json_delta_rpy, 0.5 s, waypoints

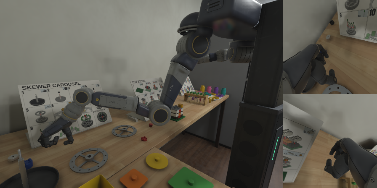R 638 -229 196, 0 0 -100, 100 0 0, 5, tips 18 32 107, 18 62 108, 7 44 74, -10 40 66, -21 39 60. L 292 703 44, 1 -1 -100, -26 -97 1, 26, tips 16 -19 106, 16 -75 107, 6 -44 74, -10 -40 66, -21 -39 60. Base. Camera -285 678 373, 83 -52 -21, -53 -85 2

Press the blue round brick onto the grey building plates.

{"right": {"position": {"x": 0.0, "y": 0.6, "z": 0.1}, "thumb": {"thumb_x": 0.0, "thumb_y": -0.2, "thumb_z": 0.0}, "index": {"index_x": -0.1, "index_y": -0.6, "index_z": -0.3}, "middle": {"middle_x": 0.0, "middle_y": 0.1, "middle_z": 0.2}, "ring": {"ring_x": 0.0, "ring_y": 0.0, "ring_z": -0.4}, "little": {"little_x": 0.2, "little_y": 0.0, "little_z": 0.0}}, "left": {"position": {"x": -8.3, "y": 95.7, "z": -16.2}, "rotation": {"roll": 0.4, "pitch": 0.4, "yaw": 7.3}, "thumb": {"thumb_x": -0.1, "thumb_y": 0.0, "thumb_z": 0.0}, "index": {"index_x": -0.6, "index_y": 0.0, "index_z": -0.2}, "middle": {"middle_x": 0.0, "middle_y": -0.3, "middle_z": -0.7}, "ring": {"ring_x": 0.0, "ring_y": 0.0, "ring_z": -0.6}, "little": {"little_x": 0.3, "little_y": 0.1, "little_z": 0.0}}}
